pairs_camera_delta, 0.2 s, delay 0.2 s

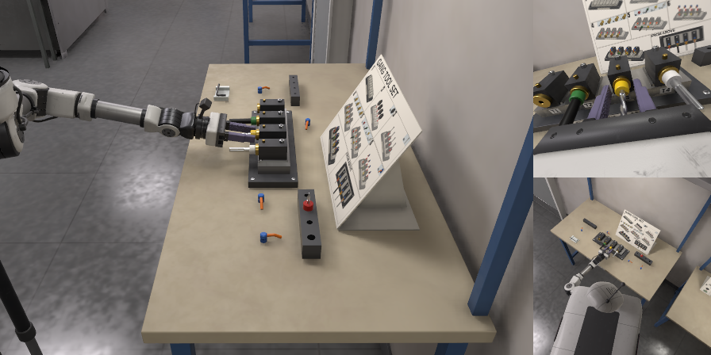R -44 -121 1356, 99 13 9, -1 57 -82, 40. Base. Camera 1610, 0 -82 -57

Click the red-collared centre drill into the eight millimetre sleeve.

position x=-3 y=-3 z=-2 | base forward=+0 left=+0 turn_left=+0.0
